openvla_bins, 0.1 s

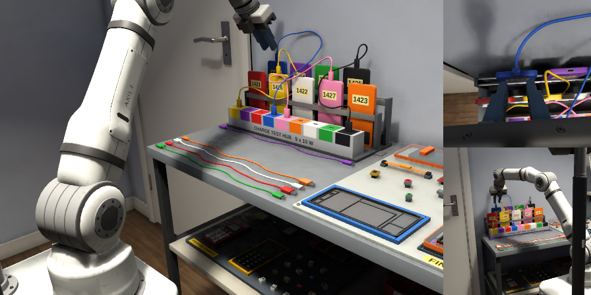R 135 -294 1196, 49 64 59, 64 19 -74, 23. Base. Camera 1152, -7 -94 -34

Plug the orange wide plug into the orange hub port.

121 128 118 118 123 126 54 128 128 128
